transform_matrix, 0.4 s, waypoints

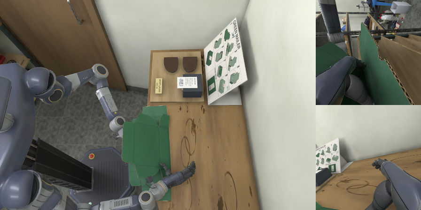R 603 -99 924, 26 85 -45, 96 -17 23, 96, tips 14 -36 106, 21 124 112, 4 125 114, -13 125 109, -29 120 90. L 469 -16 866, 78 -8 -62, 6 100 -6, 96, tips 5 13 121, 14 -106 123, 3 -106 126, -12 -107 122, -28 -105 102. Base. Camera 564 -340 2022, -2 46 -89, 99 -11 -8
right matrix: -0.114 0.958 0.262 0.603 0.493 -0.175 0.853 -0.099 0.863 0.227 -0.452 0.924; gripper: 0.096; thumb: 0.014 -0.036 0.106; index: 0.021 0.124 0.112; middle: 0.004 0.125 0.114; ring: -0.013 0.125 0.109; little: -0.029 0.120 0.090
left matrix: -0.622 0.056 0.781 0.469 -0.015 0.996 -0.084 -0.016 -0.783 -0.064 -0.619 0.866; gripper: 0.096; thumb: 0.005 0.013 0.121; index: 0.014 -0.106 0.123; middle: 0.003 -0.106 0.126; ring: -0.012 -0.107 0.122; little: -0.028 -0.105 0.102
base: 0.000 0.000 0.000

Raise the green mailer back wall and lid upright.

right matrix: -0.095 0.959 0.268 0.654 0.359 -0.218 0.908 -0.116 0.928 0.183 -0.324 0.945; thumb: 0.007 -0.044 0.099; index: 0.021 0.122 0.113; middle: 0.004 0.123 0.115; ring: -0.013 0.123 0.110
left matrix: -0.635 0.049 0.771 0.472 -0.003 0.998 -0.065 -0.014 -0.773 -0.043 -0.633 0.855; thumb: 0.015 0.011 0.123; index: 0.021 -0.105 0.124; middle: 0.004 -0.105 0.126
